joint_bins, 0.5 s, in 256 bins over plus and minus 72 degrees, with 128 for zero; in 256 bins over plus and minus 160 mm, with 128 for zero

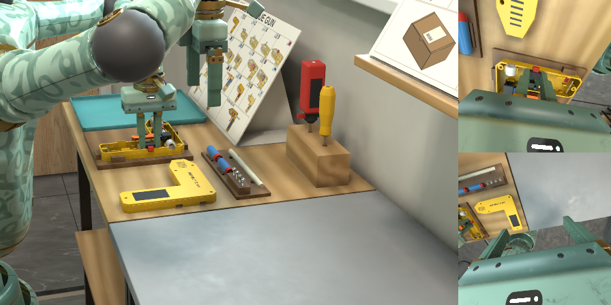R joints 146 57 -100 115 -106 128 -167, 441 -263 261, 0 1 -100, 0 -100 -1, 110. L joints 107 29 -95 122 -125 104 -30, 423 82 46, 0 0 -100, -100 1 0, 21. Torso joints 179. Base. Camera 95 -1418 616, 30 88 -36, 95 -32 2

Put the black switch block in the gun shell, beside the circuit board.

128 128 128 128 128 128 128 255 128 128 128 128 128 128 128 59 128 128 128 128
